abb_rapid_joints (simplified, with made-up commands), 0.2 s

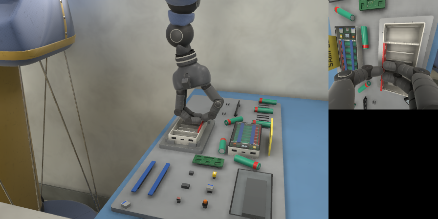R joints 102 33 -124 120 -60 -21 0, 687 -147 53, 28 -1 -96, -95 13 -27, 0, tips 0 -12 159, 15 8 160, -15 8 160. Torso joints 729. Base. Camera 739 -1048 433, -17 92 -36, 98 18 0
MoveAbsJ [101.6,32.6,-124.3,120.2,-59.6,-21.2,0.4], v10, fine, tool0;
g_MoveTo 0.0;
Set_thumb [0.0,-11.8,159.0];
Set_index [15.2,8.0,159.6];
Set_middle [-15.2,7.9,159.6];
Set_torso [729.5];
Set_base [0.0,0.0,0.0];

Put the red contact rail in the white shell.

MoveAbsJ [101.4,31.9,-124.3,119.4,-60.1,-20.1,0.4], v20, fine, tool0;
Set_thumb [0.0,-8.2,156.3];
Set_index [15.2,6.0,159.6];
Set_middle [-15.2,6.0,159.6];
Set_base [0.0,0.1,0.0];
